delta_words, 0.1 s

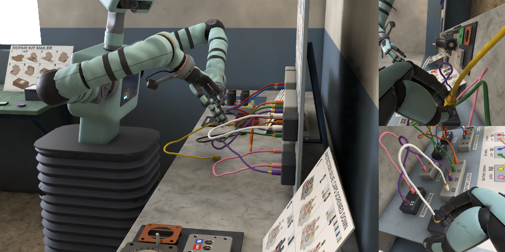R 61 312 1266, 53 79 -31, 51 0 86, 27, tips 13 19 105, 18 59 105, 3 59 105. L 109 464 1647, 45 75 -49, 44 29 85, 8, tips 11 -28 104, 17 -49 106, 3 -48 105. Base. Camera 659, 0 28 96, 100 2 0

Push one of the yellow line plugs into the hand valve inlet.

R right 0 open 1t500500500i500500500m500501500 L right 41 down 17 near 12 tipnear 1 ccw 8 close 8t502482493i500514494m500506497 B500500500
